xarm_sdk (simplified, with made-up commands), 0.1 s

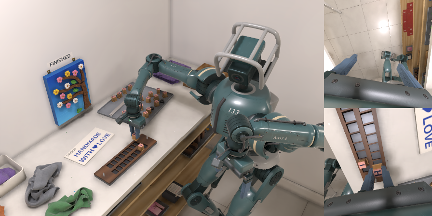R 412 -303 879, 0 0 -100, 43 -90 0, 21. L 369 348 1164, 0 0 -100, 0 -100 0, 110. Base. Camera 866 832 1927, -38 -71 -59, -88 48 -1
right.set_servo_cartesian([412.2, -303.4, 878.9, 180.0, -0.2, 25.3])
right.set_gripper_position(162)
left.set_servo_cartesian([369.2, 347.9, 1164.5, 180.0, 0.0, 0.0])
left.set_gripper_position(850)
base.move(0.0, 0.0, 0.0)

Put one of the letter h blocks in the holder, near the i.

right.set_servo_cartesian([411.8, -304.1, 875.9, 180.0, -0.2, 25.0])
right.set_gripper_position(100)
left.set_servo_cartesian([369.2, 347.9, 1164.4, 179.9, 0.0, 0.0])
base.move(-0.1, 0.0, 0.0)
